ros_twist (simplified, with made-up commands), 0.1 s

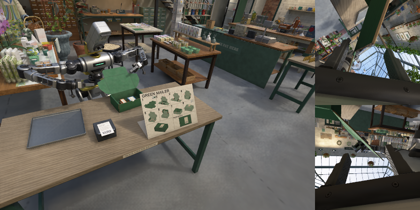R 269 -178 169, -2 96 -28, -94 -11 -33, 66. L 301 183 187, 12 -96 -27, 69 -11 71, 66. Base. Camera 1441 -654 806, -56 61 -56, 70 71 7

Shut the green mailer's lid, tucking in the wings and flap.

right_twist: {linear: {x: 0.000, y: 0.000, z: 0.000}, angular: {x: 0.00, y: 0.00, z: 0.00}}
right_gripper: {position: 0.066}
left_twist: {linear: {x: 0.051, y: -0.124, z: 0.055}, angular: {x: 0.10, y: 0.57, z: 0.00}}
left_gripper: {position: 0.066}
cmd_vel: {linear: {x: 0.000, y: 0.000}, angular: {z: 0.00}}
